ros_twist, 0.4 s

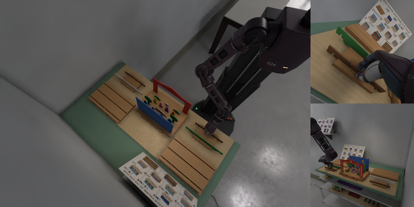R 381 -142 887, 7 -3 -100, 94 -34 8, 7, tips 13 29 104, 20 48 106, 6 48 105, -8 34 56, -18 33 50. Base. Camera 773 -382 1953, -40 -14 -90, -33 94 0

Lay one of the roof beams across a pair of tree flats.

twist: {linear: {x: 0.001, y: 0.000, z: -0.001}, angular: {x: 0.00, y: 0.00, z: 0.00}}
gripper: {position: 0.001}
thumb: {thumb_x: 0.000, thumb_y: 0.008, thumb_z: 0.000}
index: {index_x: 0.000, index_y: -0.008, index_z: 0.000}
middle: {middle_x: -0.002, middle_y: -0.006, middle_z: -0.002}
ring: {ring_x: 0.000, ring_y: 0.000, ring_z: 0.000}
little: {little_x: 0.000, little_y: 0.000, little_z: 0.000}
cmd_vel: {linear: {x: 0.000, y: 0.000}, angular: {z: 0.000}}
